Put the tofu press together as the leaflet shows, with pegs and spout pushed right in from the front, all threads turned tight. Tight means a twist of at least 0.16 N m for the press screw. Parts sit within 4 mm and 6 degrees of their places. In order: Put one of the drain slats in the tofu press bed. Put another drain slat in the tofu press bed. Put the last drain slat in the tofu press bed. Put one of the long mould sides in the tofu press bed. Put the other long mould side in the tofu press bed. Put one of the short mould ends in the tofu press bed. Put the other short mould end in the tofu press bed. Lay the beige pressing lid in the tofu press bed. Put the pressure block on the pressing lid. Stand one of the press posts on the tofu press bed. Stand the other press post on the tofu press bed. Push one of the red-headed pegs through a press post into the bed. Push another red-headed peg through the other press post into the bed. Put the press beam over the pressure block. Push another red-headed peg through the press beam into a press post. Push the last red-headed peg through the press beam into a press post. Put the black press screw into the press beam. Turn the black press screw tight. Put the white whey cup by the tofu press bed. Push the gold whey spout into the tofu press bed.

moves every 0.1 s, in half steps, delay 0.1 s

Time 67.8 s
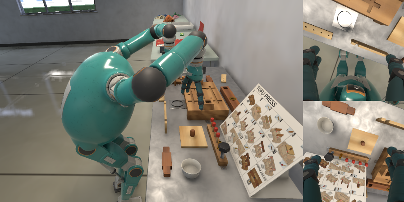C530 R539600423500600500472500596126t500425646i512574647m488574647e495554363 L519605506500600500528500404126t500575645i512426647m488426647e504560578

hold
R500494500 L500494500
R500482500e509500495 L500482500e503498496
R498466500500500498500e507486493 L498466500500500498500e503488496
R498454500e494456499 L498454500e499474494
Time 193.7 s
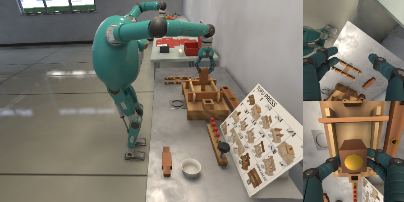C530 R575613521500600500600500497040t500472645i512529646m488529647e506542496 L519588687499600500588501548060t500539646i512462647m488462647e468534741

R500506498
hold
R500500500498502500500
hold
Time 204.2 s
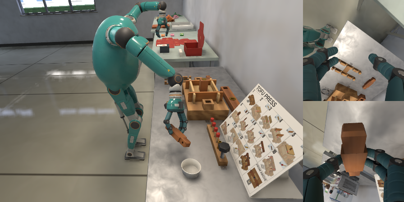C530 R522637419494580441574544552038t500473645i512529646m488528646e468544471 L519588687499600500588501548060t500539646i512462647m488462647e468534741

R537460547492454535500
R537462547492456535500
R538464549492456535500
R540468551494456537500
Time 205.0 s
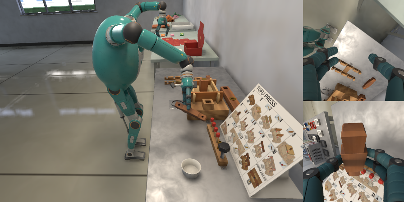C530 R539621440495569428495572570038t500473645i512529646m488528646e480540477 L519587687499600500588501548060t500539646i512462647m488462647e467534741

R545488556493462543500
R545486556493462541500
R545484556493462541500
R545484556493464543500
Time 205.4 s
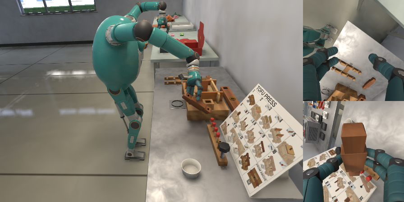C530 R549618453495564423453566558038t500473645i512529646m488528646e492540484 L519588687499600500588501548060t500539646i512462647m488462647e468534741

R545486556492466545500
R545484556492466545500
R545484556492466547500e554498554
R543486556492466547500e551498557
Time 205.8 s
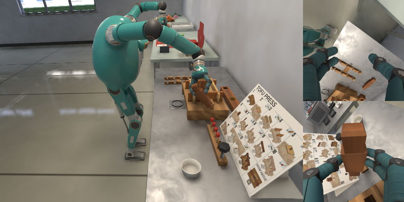C530 R560614465494558419420546538038t500473645i512529646m488528646e504541494 L519588687499600500588501548060t500539646i512462647m488462647e468534741

R545488556492466545500
R546488554492468545500
R542500554492470545500
R534510542494476536500
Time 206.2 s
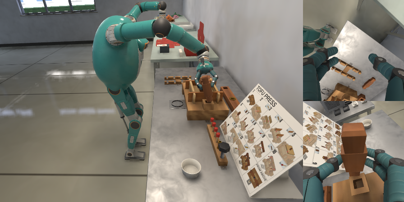C530 R570611477495551414402516515038t500473645i512529646m488528646e513543507 L519588687499600500588501548060t500539646i512462647m488462647e468534741

R524518528496482524500
R512514514498490512500
hold
hold
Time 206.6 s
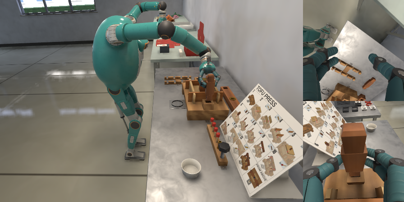C530 R574614483497548412400500504038t500473645i512529646m488528646e516546512 L519588687499600500588501548060t500539646i512462647m488462647e468534741

R498500500500500500500
hold
R500500500
R502502500498502502500
R502508502495504503500
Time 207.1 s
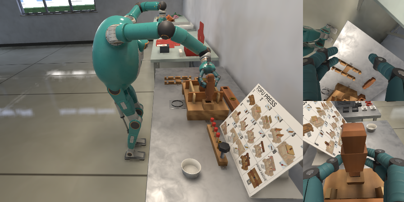C530 R574614483496547412400500504038t500473645i512529646m488528646e517547512 L519588687499600500588501548060t500539646i512462647m488462647e468534741

R501510504495504505500
R501510504
R500510500498502502500
R498512500
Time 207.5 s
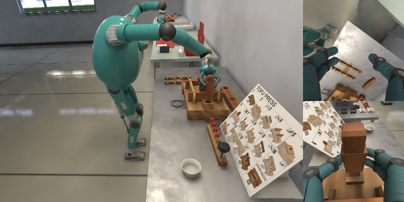C530 R574616483493545411400497507038t500473645i512529646m488528646e518550515 L519588687499600499588501548060t500539646i512462647m488462647e468534741

R500512500
R500510500
R500510500
R500510500
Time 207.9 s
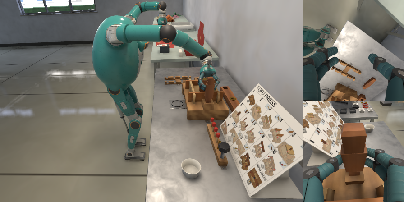C530 R574619483493545411400497507038t500473645i512529646m488528646e519552516 L519588687499600499588501548060t500539646i512462647m488462647e468534741

R500512500
R500512502
R500512502
R500510500
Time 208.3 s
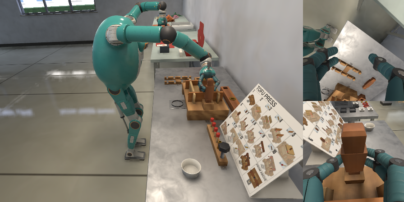C530 R574622483493545411400497507038t500473645i512529646m488528646e519554516 L519588687499600499588501548060t500539646i512462647m488462647e468534741

R500510500
R500510500
R500512500
R500512500
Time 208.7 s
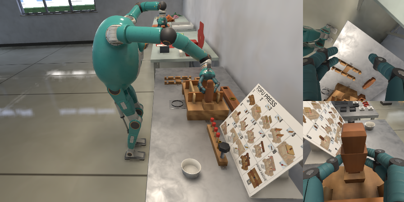C530 R574624483493545411400497507038t500473645i512529646m488528646e519556517 L519588687499600500588501548060t500539646i512462647m488462647e468534741

R500510500
R500510500
R500510500
hold
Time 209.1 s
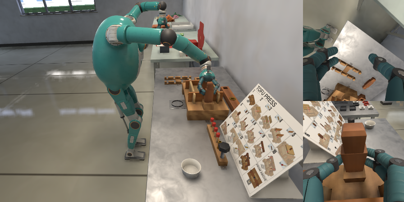C530 R574626483493544411400497507038t500473645i512529646m488528646e519557517 L519588687499600499588501548060t500539646i512462647m488462647e467534741

R500506502
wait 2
R500504500t500515495i500487497m500485496
R502502500500500500500t500505499i500496499m500495499
Rt500499500i500501500m500501500
Rt500498500i500502500m500502500
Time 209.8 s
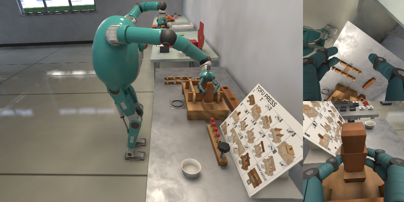C530 R574626483493544411400497507040t500472645i512530646m488530647e519558517 L519588687499600499588501548060t500539646i512462647m488462647e468534741

Rt500497500i500503500m500503500
Rt500495500i500504500m500504500
Rt500493500i500506500m500505500
Ri500503500
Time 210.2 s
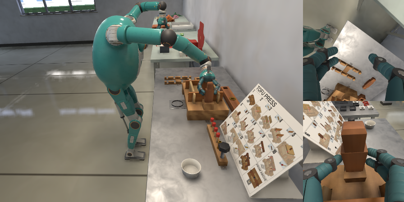C530 R574626483493544411400497507050t500467645i512534646m488534647e519558517 L519588687499600499588501548060t500539646i512462647m488462647e468534741

Rt500496501
R499498504
R501492520
R501484541
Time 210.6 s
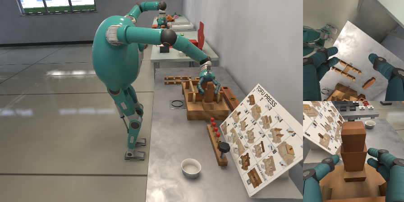C530 R574625485493544411400497507056t500463646i512535646m488536647e520557518 L519588687499600500588501548060t500539646i512462647m488462647e468534741

R490474557507504493500e504468511
R476466561515512484500t500505500i500496501m500496500e495450491
R456460547522518475500m500495500e478438460
R438460534529524470500t500505500i500495500m500495500e462434433
